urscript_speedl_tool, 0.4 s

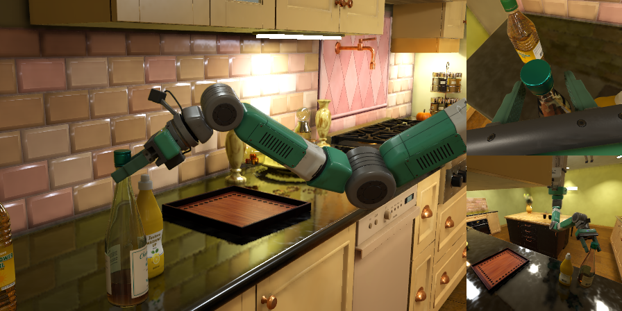R -208 232 1007, -84 55 -1, -1 0 100, 57. Camera 491, 0 20 98, 100 0 0

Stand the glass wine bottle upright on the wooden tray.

speedl(in_tool([-0.001, 0.000, 0.029, 0.00, 0.00, 0.00]), a=5)
rq_move(123)
